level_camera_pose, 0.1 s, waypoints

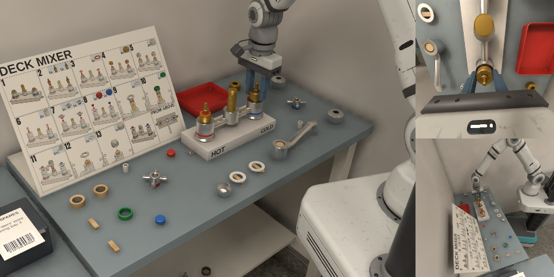R 159 621 1136, 0 100 0, -70 0 71, 36. Camera 725, 2 57 82, 100 -4 0
R540655534500600500430500571036

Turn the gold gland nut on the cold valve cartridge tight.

R540655534500600499493501600030
